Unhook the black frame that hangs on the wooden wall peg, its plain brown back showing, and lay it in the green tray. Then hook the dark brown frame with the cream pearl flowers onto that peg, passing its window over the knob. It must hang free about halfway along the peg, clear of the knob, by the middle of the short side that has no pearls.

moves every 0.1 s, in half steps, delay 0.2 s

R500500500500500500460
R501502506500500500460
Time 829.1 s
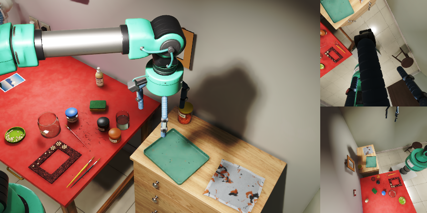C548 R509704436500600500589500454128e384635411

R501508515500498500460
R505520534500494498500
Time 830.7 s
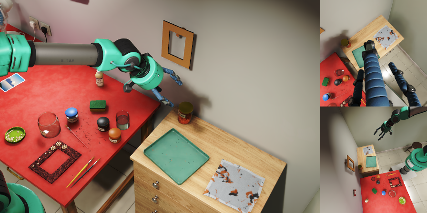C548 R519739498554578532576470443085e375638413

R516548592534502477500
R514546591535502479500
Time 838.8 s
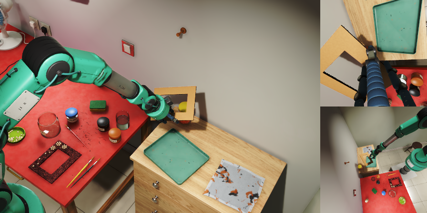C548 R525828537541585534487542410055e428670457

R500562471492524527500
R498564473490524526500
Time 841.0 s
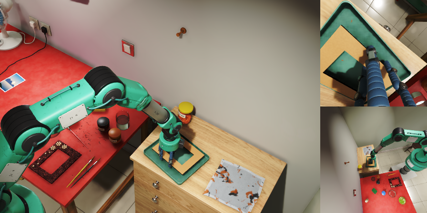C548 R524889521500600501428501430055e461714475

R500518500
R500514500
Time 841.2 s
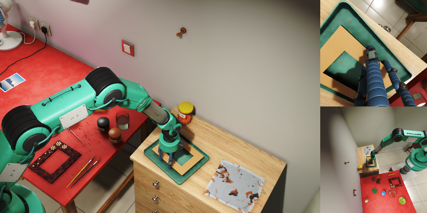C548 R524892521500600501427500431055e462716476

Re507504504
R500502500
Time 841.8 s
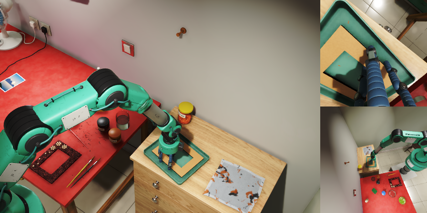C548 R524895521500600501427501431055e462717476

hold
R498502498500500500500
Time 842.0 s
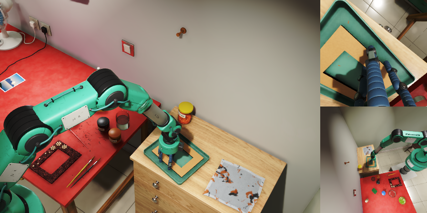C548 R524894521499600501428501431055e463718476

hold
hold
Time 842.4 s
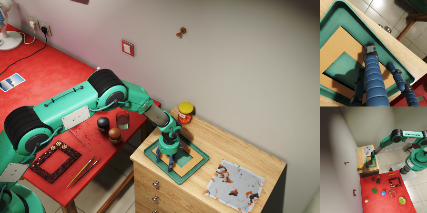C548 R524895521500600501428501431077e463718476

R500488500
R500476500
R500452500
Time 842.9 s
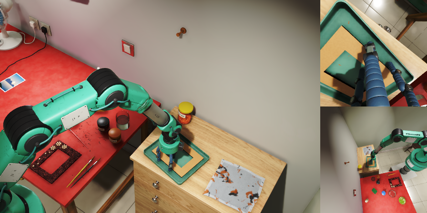C548 R524893521500600501428501431076e462716476

R490422500
R484426500500498502500
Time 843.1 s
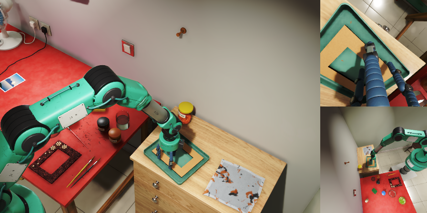C548 R524886521500600502428501431076e460711474

R477430501
R469436501498498502500
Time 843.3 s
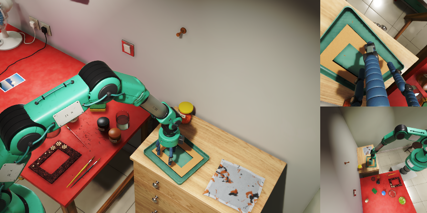C548 R522875521500600502428501431076e455701472

R459440501498496500500
R451448501
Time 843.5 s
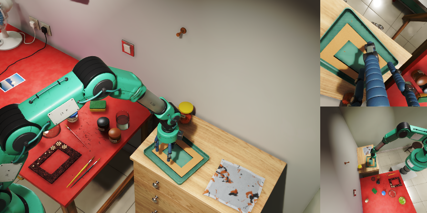C548 R520870521500600502428501430076e454698471

R442454501500494502500
R432462501500494502500
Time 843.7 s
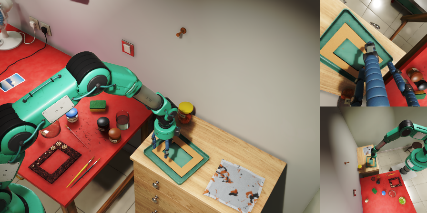C548 R515862521500600501429501429076e447690469

R424466501500492502500
R416472501500492502500
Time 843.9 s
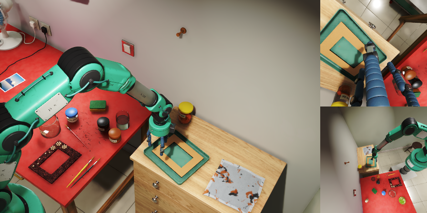C548 R510858521500600501430501428076e445687469

R411478503500492502500
R403486503498490502500
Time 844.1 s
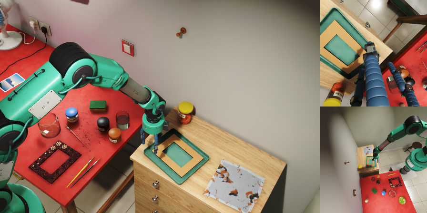C548 R502855521500600501432501426076e439682468

R395490501498488502500
R393496503500486502500
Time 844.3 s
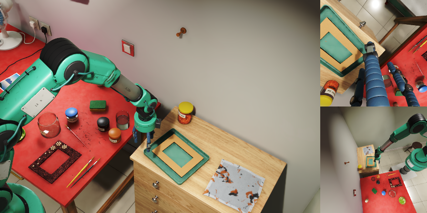C548 R490852522500600501435501424076e430676468

R393500503502486502500
R391506502500486502500
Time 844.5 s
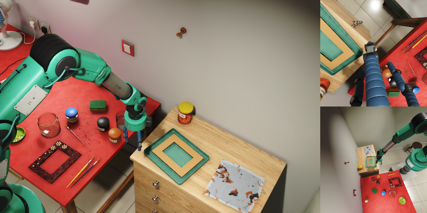C548 R481851522500600500438500422076e427675468

R393508503500486502500
R393508503500484502500
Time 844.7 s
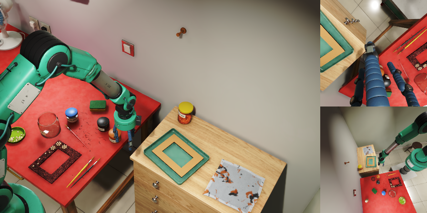C548 R470851522500600501442501418076e421672468

R393508503500484502500
R392508504500482502500
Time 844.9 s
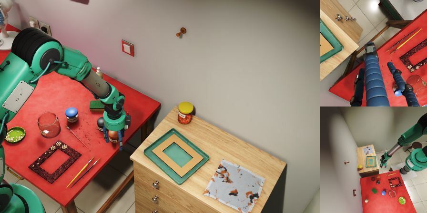C548 R458852522500600500447500415076e415670469

R393510503502482502500
R393514503502482502500
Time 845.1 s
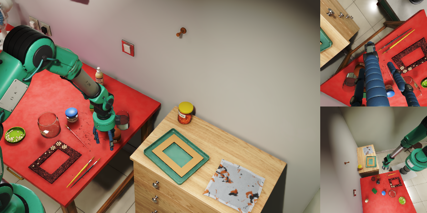C548 R444853523500600500453500411076e406668470

R393516503500480502500
R394518505500480502500
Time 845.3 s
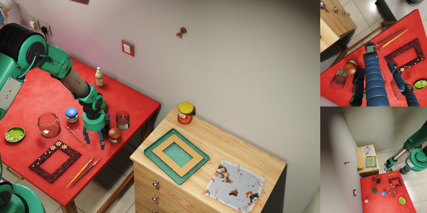C548 R432855523500600500460500408076e401667471

R395522501500480502500
R399528502502478502500
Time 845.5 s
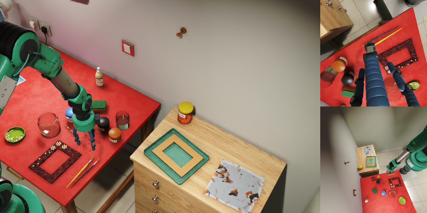C548 R423856523501600500465500406076e398667472

R403532505502478502500
R415536503502482502500
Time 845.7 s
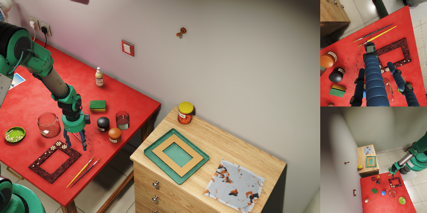C548 R412858523501600499472500404076e392668474

R428540502500486502500
R446546502500488502500
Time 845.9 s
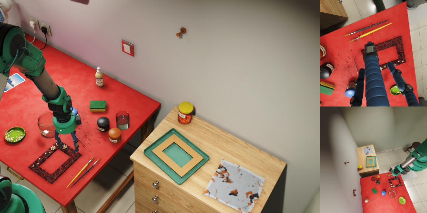C548 R399863523501600500482500402076e385670479

R461548501502490502500
R477540501
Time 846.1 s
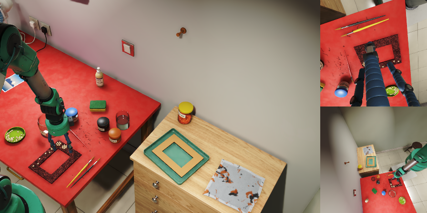C548 R392867523501600499487499401076e382674483

R491528502
R498514502
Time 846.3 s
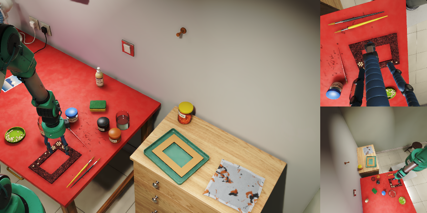C548 R389871523501600499490499401076e381676485

hold
hold
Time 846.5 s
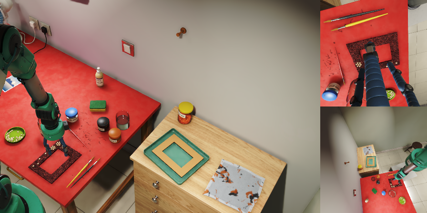C548 R388874524500600500490500400076e381678487

hold
R500510498500500500509
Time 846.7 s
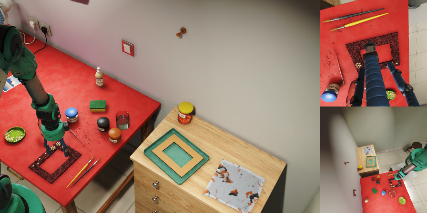C548 R388875524500600500490500400076e381679487

R501522496
R499540496
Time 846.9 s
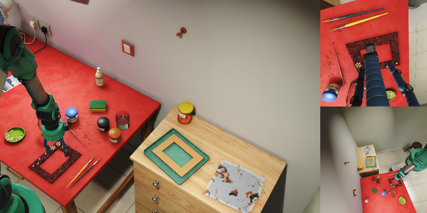C548 R388875524500600500490500400076e381679488

R499556496
R499576494
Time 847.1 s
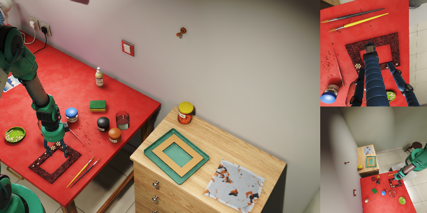C548 R388877523500600500490500400076e381680489

R499586494
R499578496
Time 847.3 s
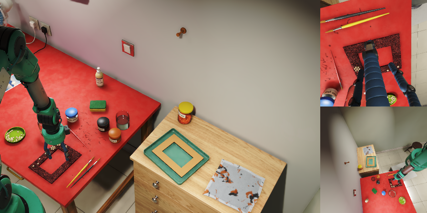C548 R388885523500600500490500400085e383689496

R499562496
R500546498
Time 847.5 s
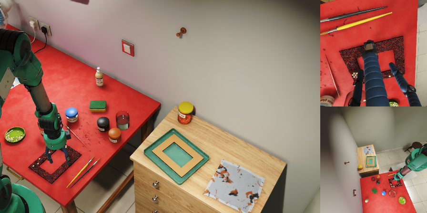C548 R388892522500600500490500400085e383693498

R500536500
R500528500
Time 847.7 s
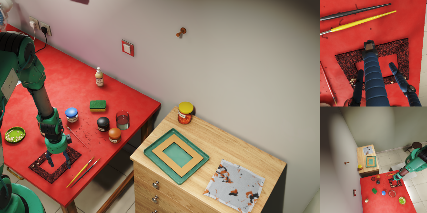C548 R388901522500600499490499400085e384701504

R500520498
R500510500
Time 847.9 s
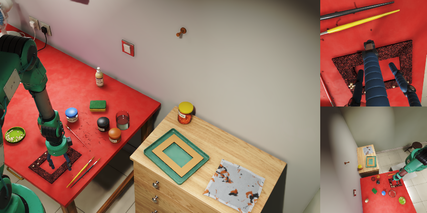C548 R388904522500600500490500400085e384703505

hold
R500500500
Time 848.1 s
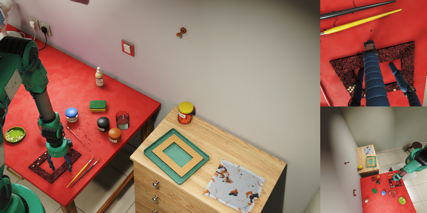C548 R388907522500600500490500400086e385706506

hold
R500500500500500500460
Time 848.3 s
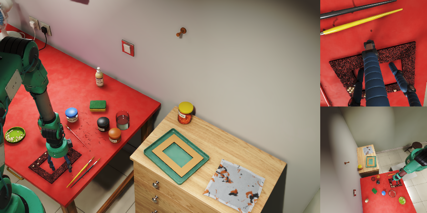C548 R388906522500600500490500400085e385706506

R500500500500500500460
R500500500500500500460
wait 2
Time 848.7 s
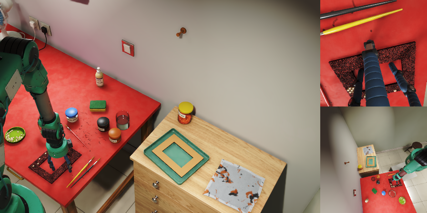C548 R388907522500600500490500400085e385706506

R500502498500500500460
R500506498500500500460
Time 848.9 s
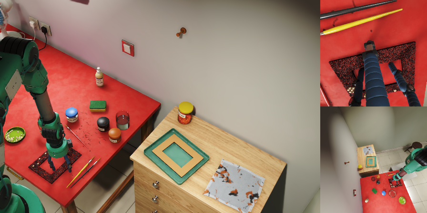C548 R388906522500600500490500400075e385705506

R500506498500500500490
R498506498500500500490
